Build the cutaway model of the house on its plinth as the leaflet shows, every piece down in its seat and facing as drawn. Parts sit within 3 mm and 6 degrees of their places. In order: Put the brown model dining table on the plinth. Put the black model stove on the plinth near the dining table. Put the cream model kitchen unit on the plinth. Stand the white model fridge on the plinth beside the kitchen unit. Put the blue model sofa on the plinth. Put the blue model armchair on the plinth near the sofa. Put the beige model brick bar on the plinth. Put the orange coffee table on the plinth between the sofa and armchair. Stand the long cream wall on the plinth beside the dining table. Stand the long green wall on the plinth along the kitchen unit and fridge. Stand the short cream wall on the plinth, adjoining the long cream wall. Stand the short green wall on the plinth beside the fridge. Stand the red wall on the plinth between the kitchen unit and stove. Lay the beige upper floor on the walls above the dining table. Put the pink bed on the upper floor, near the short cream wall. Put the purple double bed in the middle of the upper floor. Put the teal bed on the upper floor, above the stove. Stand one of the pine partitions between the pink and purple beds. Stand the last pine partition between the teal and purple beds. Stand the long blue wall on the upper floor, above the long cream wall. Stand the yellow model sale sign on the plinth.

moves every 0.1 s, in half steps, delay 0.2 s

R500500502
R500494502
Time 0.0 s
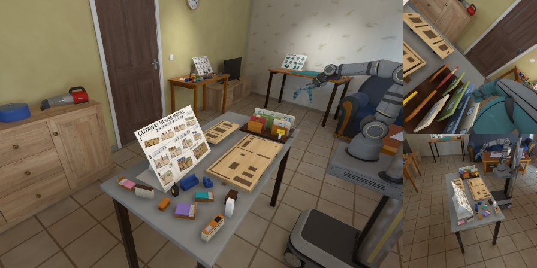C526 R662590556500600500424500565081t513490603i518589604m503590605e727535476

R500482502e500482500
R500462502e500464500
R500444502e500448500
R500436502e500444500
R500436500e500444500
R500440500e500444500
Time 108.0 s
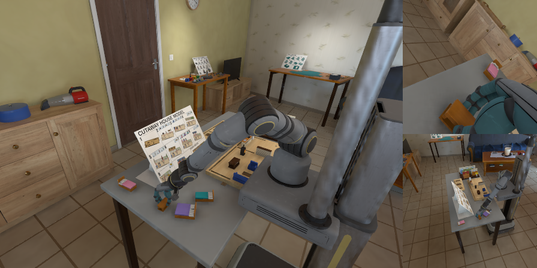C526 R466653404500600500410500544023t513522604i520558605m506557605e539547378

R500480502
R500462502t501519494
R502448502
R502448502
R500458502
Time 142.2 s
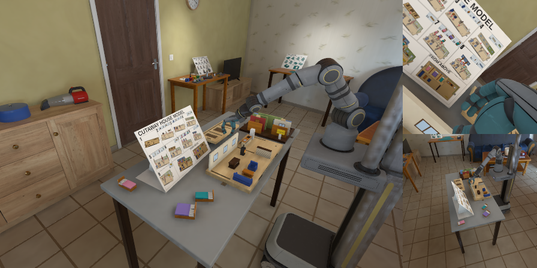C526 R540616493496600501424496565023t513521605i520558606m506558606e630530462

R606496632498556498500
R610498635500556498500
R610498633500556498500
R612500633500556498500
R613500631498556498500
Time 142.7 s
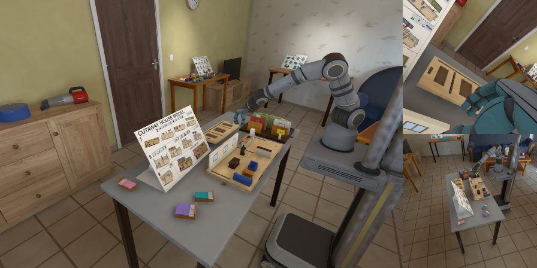C526 R560614518497600501452498587024t513521605i520558606m506558606e635526464

R613500631498556498500
R615500630500554498500
R615500630500554498500
R619500628500554498500
R619498626498554498500
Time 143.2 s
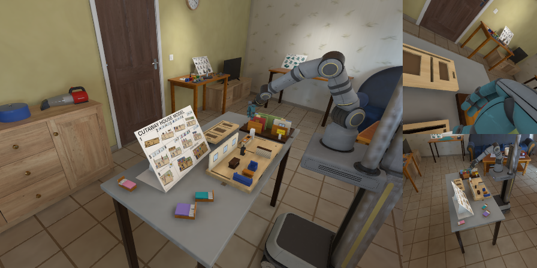C526 R583614544499600501488499599024t513521605i520558606m506558606e635526470

R620498624498554500500
R620500622500556500500
R620500622500556500500
R618502618500554498500
R606510606500548500500
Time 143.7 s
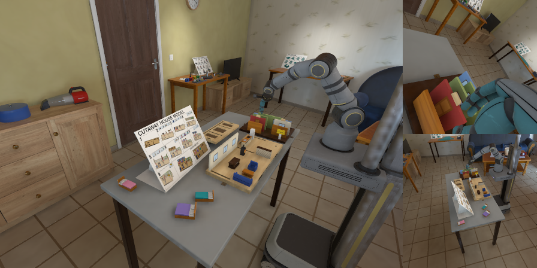C526 R607614569500600500526500597024t513521605i520558606m506558606e633529481

R590522588500540500500
R566542564500530500500
R543558540500520500500
R521558521
R509546509
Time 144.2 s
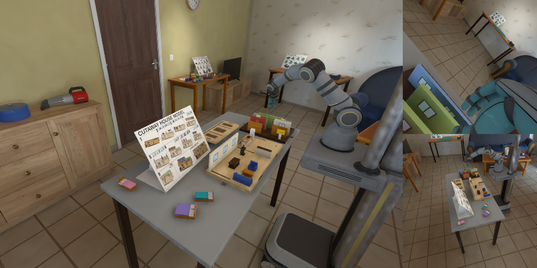C526 R627617589500600500556500583024t513521605i520558606m506558606e631537496

R503526505
hold
hold
hold
hold
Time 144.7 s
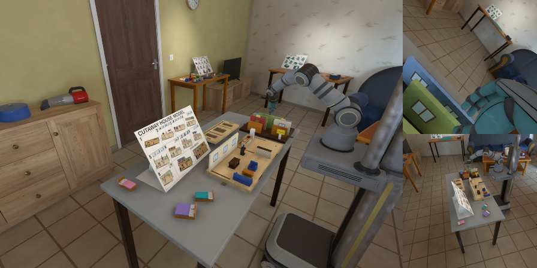C526 R630626592500600500559500581024t513521605i520558606m506558606e629542501

hold
R500510500
R500522500
R500546500
R500562500
R500562500
R500550500
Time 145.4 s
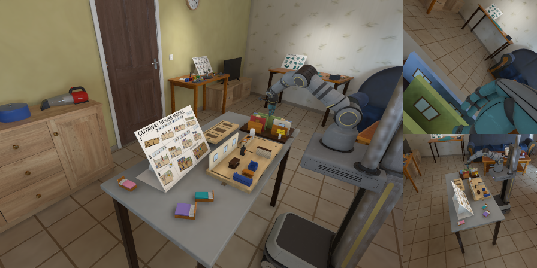C526 R630630592500600500559500581024t513521605i520558606m506558606e628544501

R502528500
hold
R500504500
Rt500505500i500495500m500496500
R500500500t500507500i500493500m500494500
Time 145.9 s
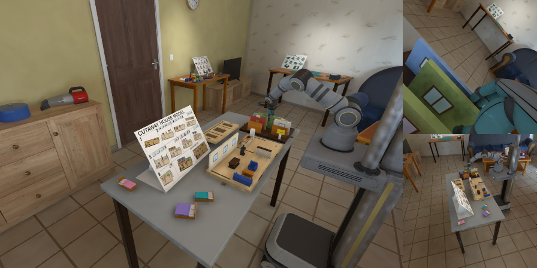C526 R630638592500600500559500581024t513521605i520558606m506558606e626549503

Ri500493500m500494500
Rt500506499i500493499m500494499
Rt500506499i500493499m500494499
Rt500505500i500494500m500494500
Rt500499500i500499500m500495500
